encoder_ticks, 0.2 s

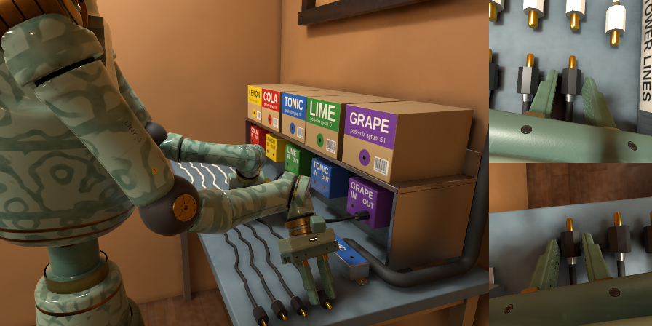R joints 27 2 -28 65 20 -117 145, 465 -242 816, 7 -54 -84, -99 -13 1, 28. L joints 27 6 -32 67 26 -117 147, 465 256 817, 7 53 -84, 99 -14 0, 31. Torso joints 439. Base. Camera 150 -733 1253, 29 91 -28, 95 -31 -1
2353,2071,1735,2782,2275,722,3698,28,2358,2120,1689,2807,2344,715,3721,31,439,0,0,2048

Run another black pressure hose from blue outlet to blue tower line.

2352,2072,1734,2785,2276,722,3696,3,2360,2120,1689,2804,2344,716,3720,1,439,0,0,2048
